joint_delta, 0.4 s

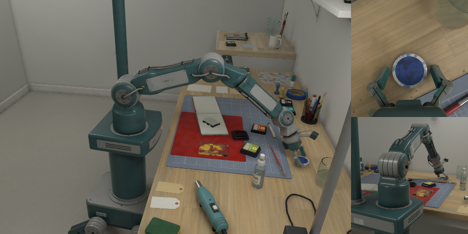R joints -5 64 65 145 -23 53, 769 22 13, 53 -18 -83, -32 -95 0, 70. Base. Camera 485 -1144 798, -19 86 -48, 97 23 2

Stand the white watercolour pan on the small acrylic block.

R500504499497502503500 B500500500
